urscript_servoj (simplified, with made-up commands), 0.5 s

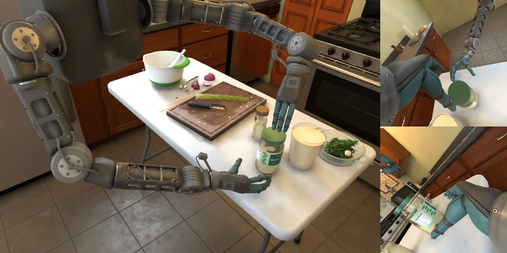R joints 26 11 -60 67 46 10 68, 559 127 838, 14 98 -15, 99 -14 -1, 96, tips 15 -12 123, 21 106 124, 4 106 125, -13 107 122. L joints 74 52 -76 85 109 -65 -53, 580 218 1011, 1 0 -100, -20 98 -1, 96, tips 15 10 124, 21 -103 125, 4 -104 125, -12 -105 122. Torso joints 473. Base. Camera 785 -535 1517, -48 64 -60, 80 60 0
right: servoj([0.4476, 0.1917, -1.0471, 1.1650, 0.7992, 0.1704, 1.1952])
right: rq_move(0)
right: set_thumb([0.015, -0.012, 0.123])
right: set_index([0.021, 0.106, 0.124])
right: set_middle([0.004, 0.106, 0.125])
right: set_ring([-0.013, 0.107, 0.122])
left: servoj([1.2842, 0.9018, -1.3253, 1.4831, 1.8957, -1.1396, -0.9263])
left: rq_move(0)
left: set_thumb([0.015, 0.010, 0.124])
left: set_index([0.021, -0.103, 0.125])
left: set_middle([0.004, -0.104, 0.125])
left: set_ring([-0.012, -0.105, 0.122])
set_torso([0.473])
set_base([0.000, 0.000, 0.0000])

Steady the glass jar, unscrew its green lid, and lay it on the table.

right: servoj([0.4503, 0.1375, -1.0444, 1.1307, 0.7975, 0.1740, 1.1876])
left: servoj([1.2601, 0.8839, -1.3204, 1.4377, 1.9102, -1.1562, -1.0067])
left: set_thumb([0.015, 0.011, 0.124])
left: set_index([0.021, -0.104, 0.125])
left: set_ring([-0.013, -0.105, 0.122])
set_base([0.000, 0.000, -0.0002])
